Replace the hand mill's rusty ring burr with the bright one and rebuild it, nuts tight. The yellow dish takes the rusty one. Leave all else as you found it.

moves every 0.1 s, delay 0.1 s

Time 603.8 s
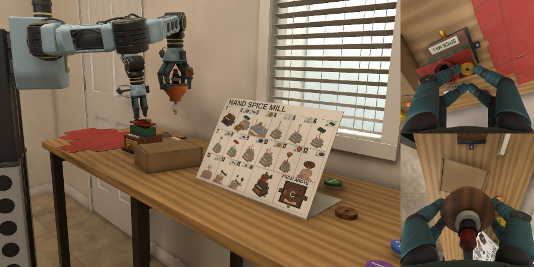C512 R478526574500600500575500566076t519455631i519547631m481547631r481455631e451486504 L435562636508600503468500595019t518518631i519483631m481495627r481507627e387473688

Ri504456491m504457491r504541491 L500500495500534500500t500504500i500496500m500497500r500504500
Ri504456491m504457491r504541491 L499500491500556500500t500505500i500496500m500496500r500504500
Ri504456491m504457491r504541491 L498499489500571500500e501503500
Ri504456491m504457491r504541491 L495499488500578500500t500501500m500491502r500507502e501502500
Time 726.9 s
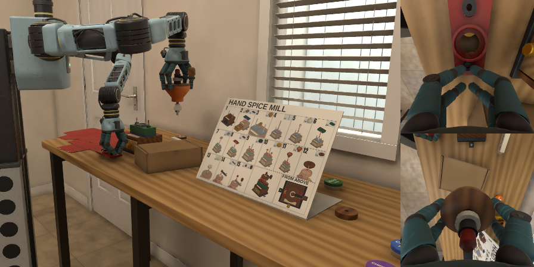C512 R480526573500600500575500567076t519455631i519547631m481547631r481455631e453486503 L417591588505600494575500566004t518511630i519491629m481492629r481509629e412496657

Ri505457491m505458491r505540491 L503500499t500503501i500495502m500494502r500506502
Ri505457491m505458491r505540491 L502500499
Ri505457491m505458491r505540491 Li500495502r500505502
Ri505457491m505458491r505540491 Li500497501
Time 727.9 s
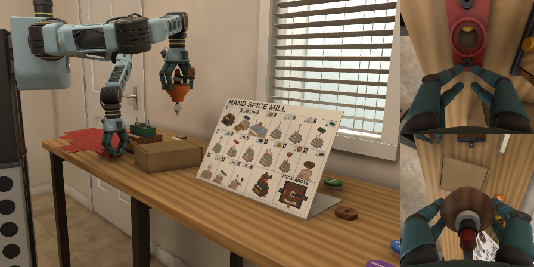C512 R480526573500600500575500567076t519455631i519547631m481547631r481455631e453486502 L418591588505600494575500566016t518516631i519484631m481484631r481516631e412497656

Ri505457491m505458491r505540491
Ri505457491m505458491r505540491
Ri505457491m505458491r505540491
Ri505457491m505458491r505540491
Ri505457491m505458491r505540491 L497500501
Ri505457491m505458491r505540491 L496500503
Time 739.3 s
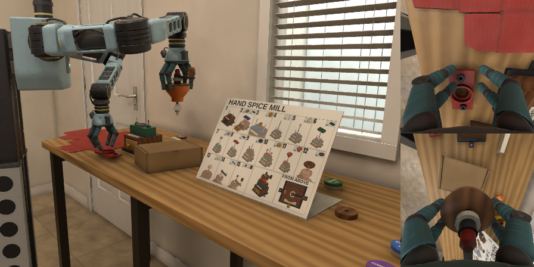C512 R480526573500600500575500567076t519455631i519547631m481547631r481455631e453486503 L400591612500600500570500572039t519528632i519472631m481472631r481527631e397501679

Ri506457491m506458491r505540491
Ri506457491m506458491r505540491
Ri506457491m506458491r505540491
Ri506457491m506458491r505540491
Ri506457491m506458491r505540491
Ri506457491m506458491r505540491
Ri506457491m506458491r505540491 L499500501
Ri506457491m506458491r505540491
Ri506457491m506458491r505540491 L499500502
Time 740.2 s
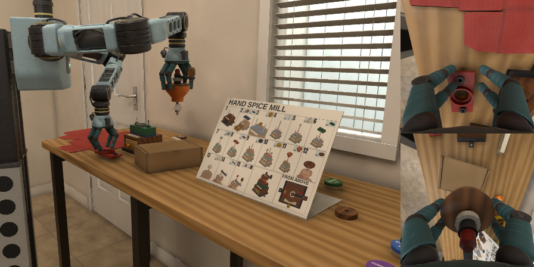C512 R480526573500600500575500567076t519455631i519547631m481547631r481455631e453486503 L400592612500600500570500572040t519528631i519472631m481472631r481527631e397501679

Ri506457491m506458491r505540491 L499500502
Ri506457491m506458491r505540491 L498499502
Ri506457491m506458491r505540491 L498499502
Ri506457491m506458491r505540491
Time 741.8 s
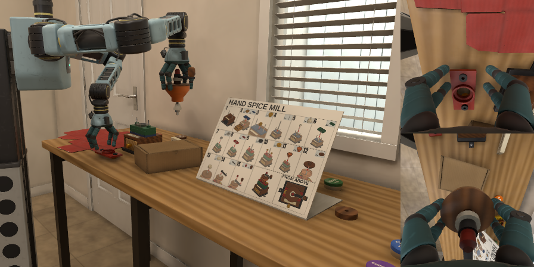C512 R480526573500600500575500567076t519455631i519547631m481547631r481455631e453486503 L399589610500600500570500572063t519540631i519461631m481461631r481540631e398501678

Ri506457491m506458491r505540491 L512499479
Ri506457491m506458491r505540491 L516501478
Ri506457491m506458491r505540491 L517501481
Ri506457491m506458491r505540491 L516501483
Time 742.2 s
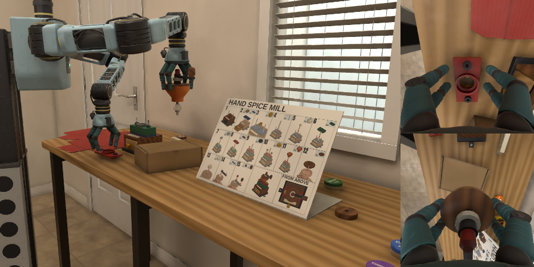C512 R480526573500600500575500567076t519455631i519547631m481547631r481455631e453486503 L404590603500600500570500572063t519540631i519461631m481460631r481540631e402503672

Ri506457491m506458491r505540491 L511501489499499499500
Ri506457491m506458491r505540491
Ri506457491m506458491r505540491 L501500498
Ri506457491m506458491r505540491
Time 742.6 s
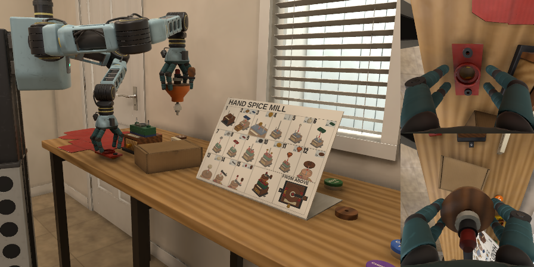C512 R480526573500600500575500567076t519455631i519547631m481547631r481455631e453486503 L407590600500600500569500572063t519540631i519461631m481460631r481540631e404504670

Ri506457491m506458491r505540491
Ri506457491m506458491r505540491
Ri506457491m506458491r505540491
Ri506457491m506458491r505540491 L499503500
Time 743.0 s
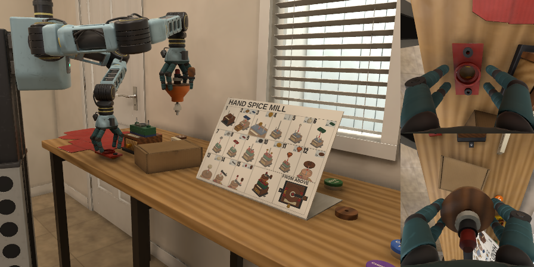C512 R480526573500600500575500567076t519455631i519547631m481547631r481455631e453486503 L407590600500600500569500572063t519540631i519461631m481460631r481540631e404504670

Ri506457491m506458491r505540491 L499508500e501503497
Ri506457491m506458491r505540491 L498513500500501500500e502504495
Ri506457491m506458491r505540491 L498516500
Ri506457491m506458491r505540491 L499513500
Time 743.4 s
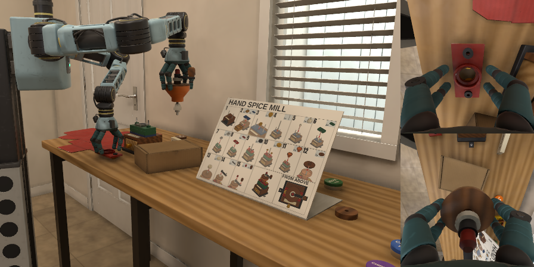C512 R480526573500600500575500567076t519455631i519547631m481547631r481455631e453486503 L407593600500600500570500572063t519540631i519461631m481460631r481540631e404505669

Ri506457491m506458491r505540491 L499508500
Ri506457491m506458491r505540491
Ri506457491m506458491r505540491
Ri506457491m506458491r505540491
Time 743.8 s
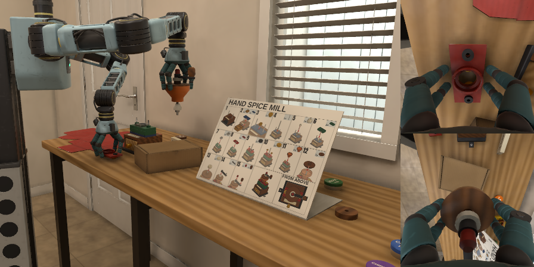C512 R480526573500600500575500567076t519455631i519547631m481547631r481455631e453486503 L407595600500600500570500572063t519540631i519461631m481460631r481540631e404506669

Ri506457491m506458491r505540491
Ri506457491m506458491r505540491 Lt500495500i500505500m500505500r500495500
Ri506457491m506458491r505540491
Ri506457491m506458491r505540491 Lt500495500i500505500m500505500r500495500
Ri506457491m506458491r505540491 Lt500495500i500505500m500505500r500495500
Ri506457491m506458491r505540491 Lt500499500i500501500m500501500r500499500
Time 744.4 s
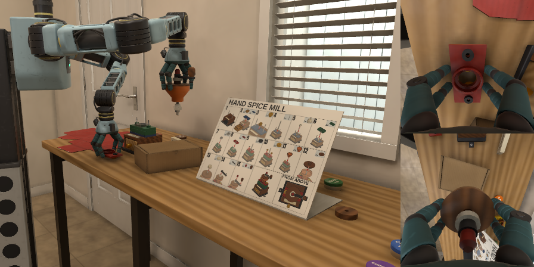C512 R480526573500600500575500567076t519455631i519547631m481547631r481455631e453486503 L407595600500600500570500572054t519535631i519465631m481465631r481535631e404506669

Ri506457491m506458491r505540491 Lt500494500i500510499m500510499r500490499
Ri506457491m506458491r505540491 Lt500488498i500519496m500519496r500481496
Ri506457491m506458491r505540491 Lt500484497i500525494m500525494r500475494
Ri506457491m506458491r505540491 L498499500
Ri506457491m506458491r505540491 L498495500
Ri506457491m506458491r505540491 L499490501
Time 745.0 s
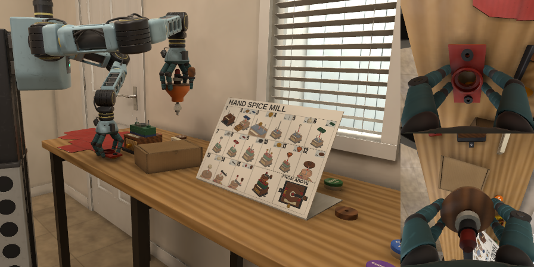C512 R480526573500600500575500567076t519455631i519547631m481547631r481455631e453486503 L407595600500600500570500572050t519533631i519467631m481467631r481533631e404506669

Ri506457491m506458491r505540491 L501481502
Ri506457491m506458491r505540491 L503473504
Ri506457491m506458491r505540491 L507463507500501500500
Ri506457491m506458491r505540491 L512457511
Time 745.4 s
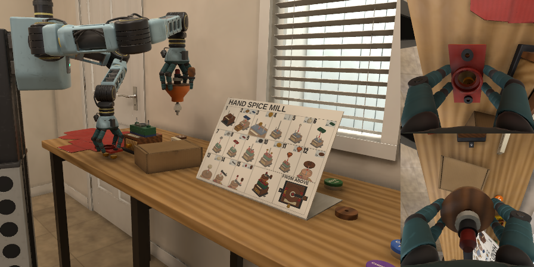C512 R480526573500600500575500567076t519455631i519547631m481547631r481455631e453486503 L408588601500600499570500572050t519533631i519467631m481467631r481533631e404502671

Ri506457491m506458491r505540491 L515453514500502500500
Ri506457491m506458491r505540491 L516452515e491467515
Ri506457491m506458491r505540491 L516451516501502500500
Ri506457491m506458491r505540491 L517452517500502500500
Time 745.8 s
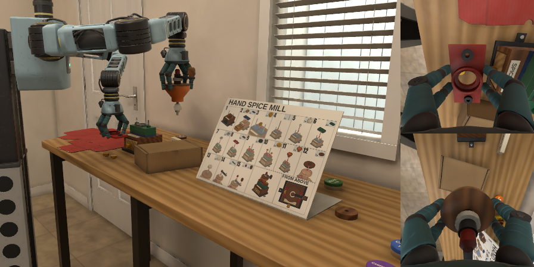C512 R480526573500600500575500567076t519455631i519547631m481547631r481455631e453486503 L413573606500600500571500570050t519533631i519467631m481467631r481533631e401492677

Ri506457491m506458491r505540491 L521454519500502500500
Ri506457491m506458491r505540491 L525459522500502500500
Ri506457491m506458491r505540491 L530467527500502500500
Ri506457491m506458491r505540491 L534476531500502500500
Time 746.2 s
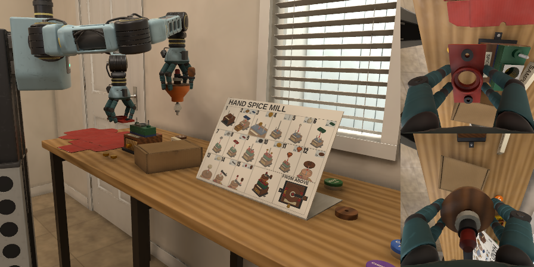C512 R480526573500600500575500567076t519455631i519547631m481547631r481455631e453486503 L421559612500600499573500569050t519533631i519467631m481467631r481533631e396484682

Ri506457491m506458491r505540491 L537486533500502500500
Ri506457491m506458491r505540491 L537494534501502500500
Ri506457491m506458491r505540491 L533503530501502500500
Ri506457491m506458491r505540491 L527509525e500503500
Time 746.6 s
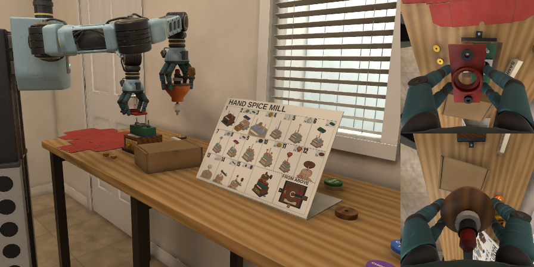C512 R480526573500600500575500567076t519455631i519547631m481547631r481455631e453486503 L433557622499600499574501567050t519533631i519467631m481467631r481533631e392484685

Ri506457491m506458491r505540491 L517512516
Ri506457491m506458491r505540491 L509512509
Ri506457491m506458491r505540491
Ri506457491m506458491r505540491
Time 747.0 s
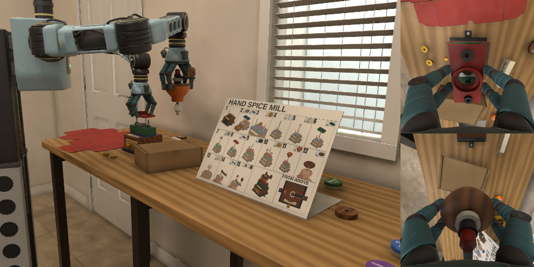C512 R480526573500600500575500567076t519455631i519547631m481547631r481455631e453486503 L438560627499600500575501566050t519533631i519467631m481467631r481533631e393485685

Ri506457491m506458491r505540491
Ri506457491m506458491r505540491
Ri506457491m506458491r505540491
Ri506457491m506458491r505540491
Ri506457491m506458491r505540491 L498501499500501499500
Ri506457491m506458491r505540491 L499503499
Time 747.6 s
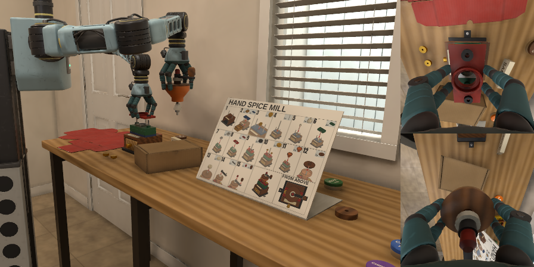C512 R480526573500600500575500567076t519455631i519547631m481547631r481455631e453486503 L438561627500600500575500566050t519533631i519467631m481467631r481533631e393485685

Ri506457491m506458491r505540491 L499505499
Ri506457491m506458491r505540491 L499505499
Ri506457491m506458491r505540491 L499505499
Ri506457491m506458491r505540491 L498505499
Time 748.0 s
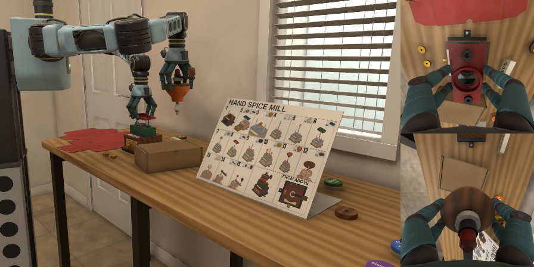C512 R480526573500600500575500567076t519455631i519547631m481547631r481455631e453486503 L439562626500600500575500566050t519533631i519467631m481467631r481533631e393486684

Ri506457491m506458491r505540491
Ri506457491m506458491r505540491
Ri506457491m506458491r505540491 L499500500499500500500
Ri506457491m506458491r505540491
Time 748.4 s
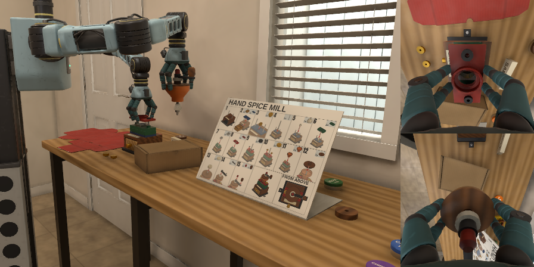C512 R480526573500600500575500567076t519455631i519547631m481547631r481455631e453486503 L438564626500600500575500566050t519533631i519467631m481467631r481533631e393486684

Ri506457491m506458491r505540491 L499499500
Ri506457491m506458491r505540491
Ri506457491m506458491r505540491
Ri506457491m506458491r505540491 L498499500
Ri506457491m506458491r505540491 L498500500
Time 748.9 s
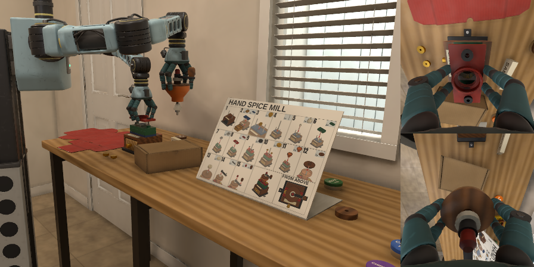C512 R480526573500600500575500567076t519455631i519547631m481547631r481455631e453486503 L439564626500600499575500566050t519533631i519467631m481467631r481533631e393487685

Ri506457491m506458491r505540491 L498501500
Ri506457491m506458491r505540491 L498502500
Ri506457491m506458491r505540491 L498502500
Ri506457491m506458491r505540491 L498502500
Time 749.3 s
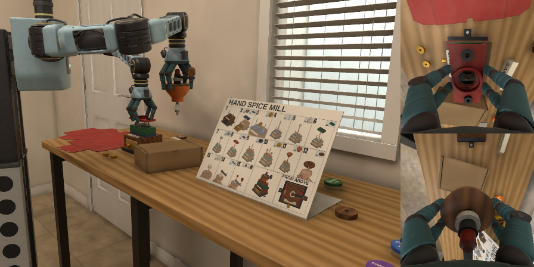C512 R480526573500600500575500567076t519455631i519547631m481547631r481455631e453486503 L438565626500600499575500566050t519533631i519467631m481467631r481533631e393487685

Ri506457491m506458491r505540491 L498502500
Ri506457491m506458491r505540491 L498502500
Ri506457491m506458491r505540491
Ri506457491m506458491r505540491
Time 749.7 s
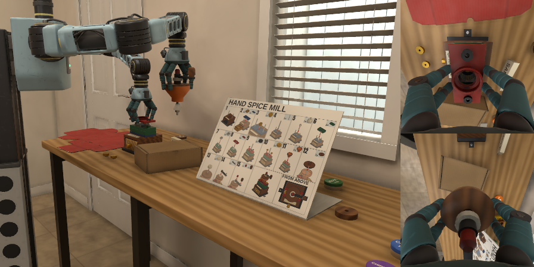C512 R480526573500600500575500567076t519455631i519547631m481547631r481455631e453486503 L438565626500600499575500566050t519533631i519467631m481467631r481533631e393487685

Ri506457491m506458491r505540491
Ri506457491m506458491r505540491
Ri506457491m506458491r505540491
Ri506457491m506458491r505540491
Ri506457491m506458491r505540491 L499499500501500500500
Ri506457491m506458491r505540491
Ri506457491m506458491r505540491 L499500500
Ri506457491m506458491r505540491
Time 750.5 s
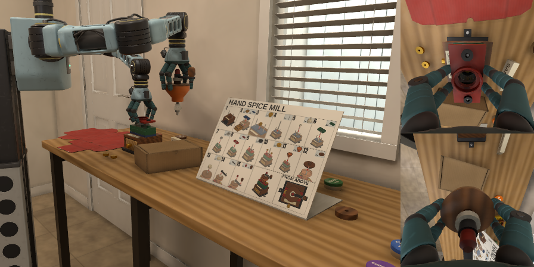C512 R480526573500600500575500567076t519455631i519547631m481547631r481455631e453486503 L438566626500600500575500566050t519533631i519467631m481467631r481533631e393487684

Ri506457491m506458491r505540491 L499501500
Ri506457491m506458491r505540491 L499502500
Ri506457491m506458491r505540491
Ri506457491m506458491r505540491
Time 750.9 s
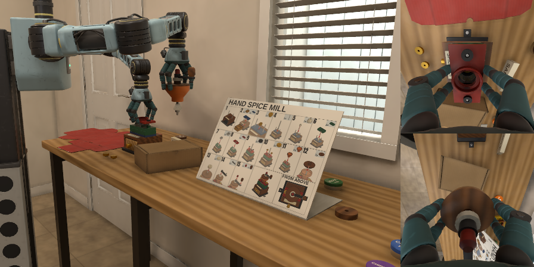C512 R480526573500600500575500567076t519455631i519547631m481547631r481455631e453486503 L438566626500600500575500566050t519533631i519467631m481467631r481533631e393488684

Ri506457491m506458491r505540491
Ri506457491m506458491r505540491
Ri506457491m506458491r505540491
Ri506457491m506458491r505540491
Ri506457491m506458491r505540491 L499500500
Ri506457491m506458491r505540491 L499501500
Ri506457491m506458491r505540491 L499503500
Ri506457491m506458491r505540491 L499505500
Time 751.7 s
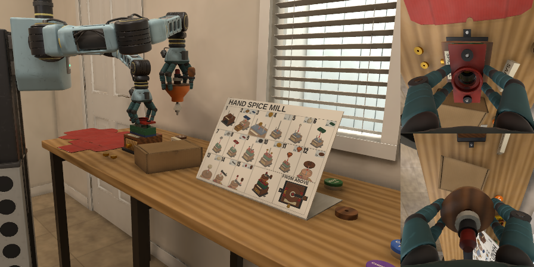C512 R480526573500600500575500567076t519455631i519547631m481547631r481455631e453486503 L439567626500600500575500566050t519533631i519467631m481467631r481533631e394488684

Ri506457491m506458491r505540491 L499505500
Ri506457491m506458491r505540491
Ri506457491m506458491r505540491
Ri506457491m506458491r505540491 L498500500
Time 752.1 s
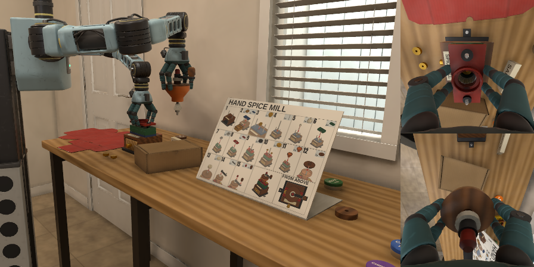C512 R480526573500600500575500567076t519455631i519547631m481547631r481455631e453486503 L439569627500600500575500566050t519533631i519467631m481467631r481533631e394489684

Ri506457491m506458491r505540491
Ri506457491m506458491r505540491
Ri506457491m506458491r505540491 Lt500487497i500522495m500522495r500478495
Ri506457491m506458491r505540491 Lt500494499i500511498m500511498r500490498
Ri506457491m506458491r505540491 Lt500501500i500499500m500499500r500501500
Ri506457491m506458491r505540491 Lt500502500i500498500m500498500r500502500
Ri506457491m506458491r505540491 Lt500504500i500496500m500496500r500504500
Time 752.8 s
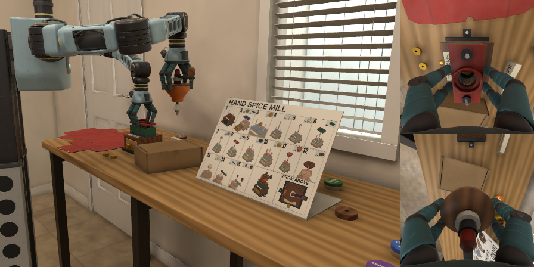C512 R480526573500600500575500567076t519455631i519547631m481547631r481455631e453486503 L439569627500600500575500566054t519535631i519465631m481465631r481535631e394489684

Ri506457491m506458491r505540491 Lt500504500i500496500m500496500r500504500
Ri506457491m506458491r505540491 Lr500503500
Ri506457491m506458491r505540491
Ri506457491m506458491r505540491
Ri506457491m506458491r505540491
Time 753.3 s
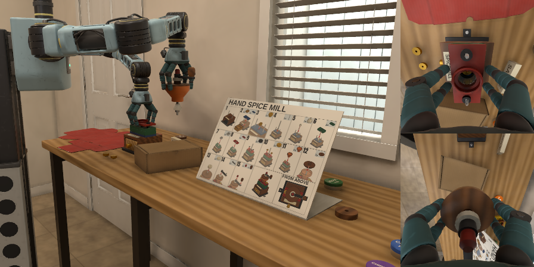C512 R480526573500600500575500567076t519455631i519547631m481547631r481455631e453486503 L439569627500600500575500566061t519539631i519461631m481462631r481538631e394489684

Ri506457491m506458491r505540491 L499499500
Ri506457491m506458491r505540491 L499495500
Ri506457491m506458491r505540491 L499488500
Ri506457491m506458491r505540491 L498479498500499500500
Ri506457491m506458491r505540491 L496470496500498500500
Ri506457491m506458491r505540491 L488469484500494499500
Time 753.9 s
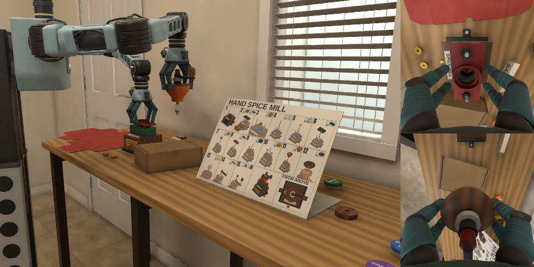C512 R480526573500600500575500567076t519455631i519547631m481547631r481455631e453486503 L439565626500600500575500566061t519539631i519461631m481462631r481538631e393487684

Ri506457491m506458491r505540491 L477473467499488499500
Ri506457491m506458491r505540491 L468492453499481498500e515494487
Ri506457491m506458491r505540491 L463513446499476497500e524504478
Ri506457491m506458491r505540491 L464536448498474497500e527517474
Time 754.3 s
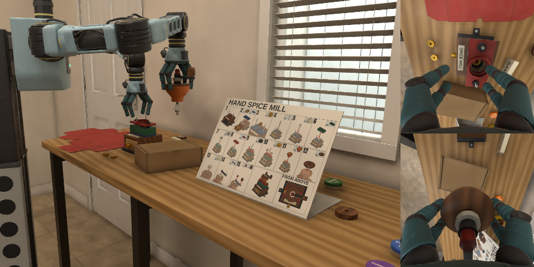C512 R479526573500600500575500567076t519455631i519547631m481547631r481455631e453486503 L432558617502600500565499576061t519539631i519461631m481462631r481538631e397484681

Ri506457491m506458491r505540491 L468554453497473497500
Ri506457491m506458491r505540491 L472562460497474497500
Ri506457491m506458491r505540491 L475563465497476497500
Ri506457491m506458491r505540491 L479553472497480497500
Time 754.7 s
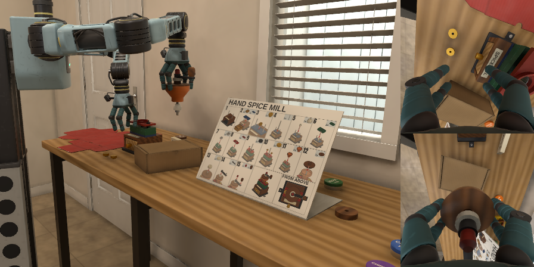C512 R480526573500600500575500567076t519455631i519547631m481547631r481455631e453486503 L422574602506600499541498591061t519539631i519461631m481461631r481538631e405495671

Ri506457491m506458491r505540491 L484540479498486498500
Ri506457491m506458491r505540491 L489525487498491498500
Ri506457491m506458491r505540491 Le499515496
Ri506457491m506458491r505540491 L497505498
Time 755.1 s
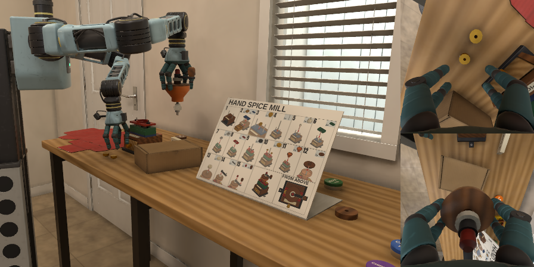C512 R480526573500600500575500567076t519455631i519547631m481547631r481455631e453486503 L418587595508600498526500597061t519539631i519461631m481461631r481538631e406504667

Ri506457491m506458491r504540491
Ri506457491m506458491r504540491
Ri506457491m506458491r504540491
Ri506457491m506458491r504540491 L499501500t500492500i500508500m500507500r500493500
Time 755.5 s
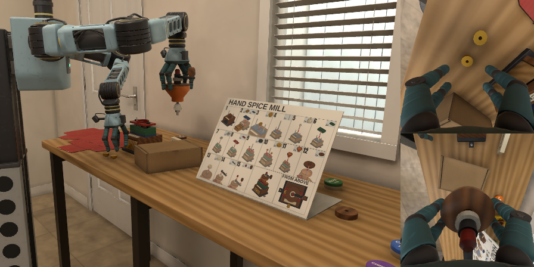C512 R480526573500600500575500567076t519455631i519547631m481547631r481455631e453486503 L418587595509600498525500597061t519539631i519461631m481461631r481538631e406505667

Ri506457491m506458491r504540491 L499505500t500488500i500512500m500512500r500488500e498507499
Ri506457491m506458491r504540491 L499510500t500488500i500512500m500512500r500488500e496513500
Ri506457491m506458491r504540491 L499517500t500498500i500503500m500504500r500496500e492522500
Ri506457491m506458491r504540491 L499521500t500493499i500511498m500511498r500489498e490527500
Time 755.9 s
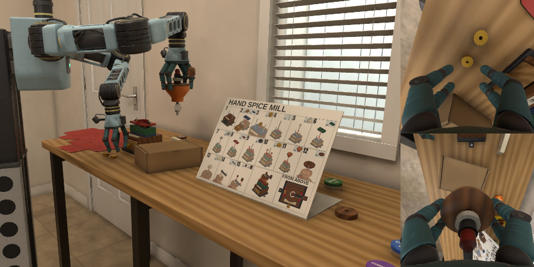C512 R480526573500600500575500567076t519455631i519547631m481547631r481455631e453486503 L418589595508600498525500597040t519528631i519471631m481471631r481529631e405508667

Ri506457491m506458491r504540491 L499521500t500498500i500503500m500503500r500497500e490525500
Ri506457491m506458491r504540491 L499517500t500492499i500512498m500512498r500488498e491521499
Ri506457491m506458491r504540491 L499510500t500500501i500500501m500500501r500500501
Ri506457491m506458491r504540491 Li500498501m500498501r500502501
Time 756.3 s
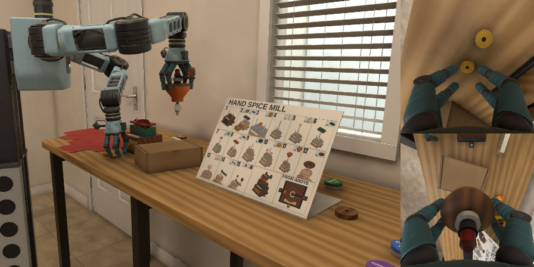C512 R480526573500600500575500567076t519455631i519547631m481547631r481455631e453486503 L418596595508600498525500597029t519523630i519478630m481478630r481521630e402515667

Ri506457491m506458491r504540491
Ri506457491m506458491r504540491
Ri506457491m506458491r504540491 Li500499500
Ri506457491m506458491r504540491 Lt500498500i500501500m500501500r500499500
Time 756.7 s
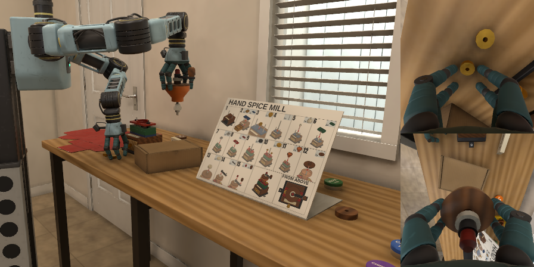C512 R480526573500600500575500567076t519455631i519547631m481547631r481455631e453486503 L418596595509600498525500597033t519525631i519475631m481475631r481525631e402516667

Ri506457491m506458491r504540491 Lt500495500i500505500m500505500r500495500
Ri506457491m506458491r504540491 Lt500495500
Ri506457491m506458491r504540491 Lt500495500i500505500m500505500r500495500
Ri506457491m506458491r504540491 Lt500495500i500505500m500505500r500495500
Ri506457491m506458491r504540491 Lt500498499i500502499m500502499r500498499
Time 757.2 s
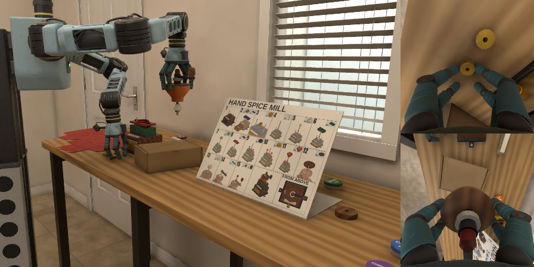C512 R480526573500600500575500567076t519455631i519547631m481547631r481455631e453486503 L418596595509600498525500597023t519519631i519480631m481480631r481520631e402516667

Ri506457491m506458491r504540491 Lt500495498i500508497m500508497r500492497
Ri506457491m506458491r504540491 Lt500490496i500515494m500514494r500486494
Ri506457491m506458491r504540491 Lt500487495i500520492m500518493r500482493
Ri506457491m506458491r504540491 L498496500m500513495
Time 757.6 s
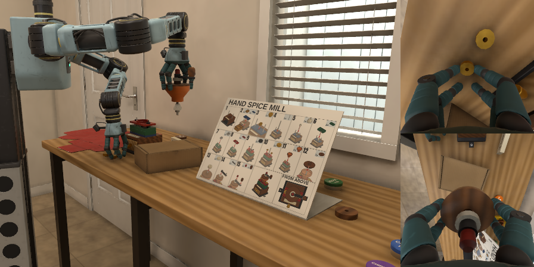C512 R480526573500600500575500567076t519455631i519547631m481547631r481455631e453486503 L418596595509600498525500597019t519517630i519482630m481489628r481511628e402516667

Ri506457491m506458491r504540491 L498489500t500488496m500508497
Ri506457491m506458491r504540491 L502476503500498500500i500519493
Ri506457491m506458491r504540491 L508461507500495500500
Ri506457491m506458491r504540491 L515446512500491500500
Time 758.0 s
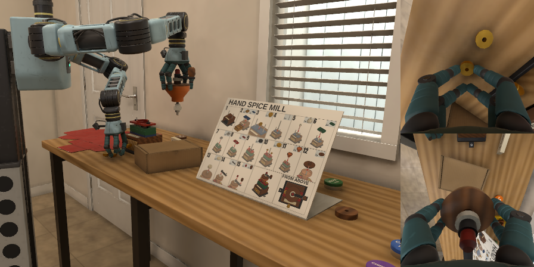C512 R480526573500600500575500567076t519455631i519547631m481547631r481455631e453486503 L418592595509600498524500597018t519517630i519482630m481494627r481506626e402513669

Ri506457491m506458491r504540491 L520436516500488500500
Ri506457491m506458491r504540491 L525430520500485500500e499464516
Ri506457491m506458491r504540491 L528429523500484500500
Ri506457491m506458491r504540491 L534435527501484500500
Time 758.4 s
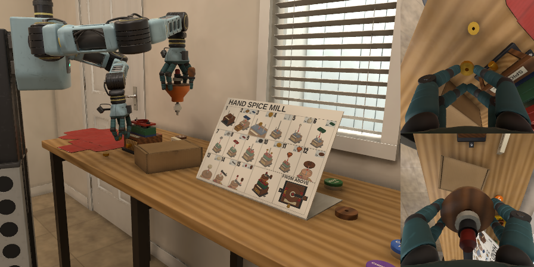C512 R480526573500600500575500567076t519455631i519547631m481547631r481455631e453486503 L425573600509600499511500599018t519517630i519482631m481494627r481506626e401503674

Ri506457491m506458491r504540491 L542445533501484500500
Ri506457491m506458491r504540491 L549458537500484500500
Ri506457491m506458491r504540491 L551471539500485500500
Ri506457491m506458491r504540491 L544482535500488500500
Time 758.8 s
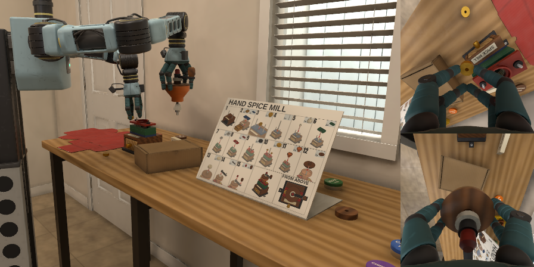C512 R480526573500600500575500567076t519455631i519547631m481547631r481455631e453486503 L439556610509600500493500600018t519517630i519482631m481494627r481506626e399495678

Ri506457491m506458491r504540491 L533489527500491500500
Ri506457491m506458491r504540491 L520494517
Ri506457491m506458491r504540491
Ri506457491m506458491r504540491 L503498503
